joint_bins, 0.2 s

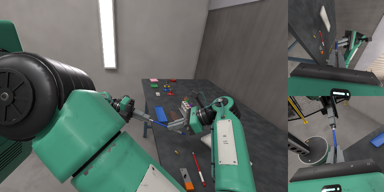R joints -26 48 43 108 -70 98 -76, 360 -494 156, 22 77 -60, 97 -25 3, 7. L joints 43 -10 -72 82 -92 35 31, 387 -390 165, -24 -95 -18, -21 -13 97, 6. Torso joints 657. Camera -98 -409 517, 89 7 -45, 10 -99 5

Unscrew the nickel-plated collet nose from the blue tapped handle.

128 128 128 128 128 128 128 0 128 129 128 129 127 128 207 1 128
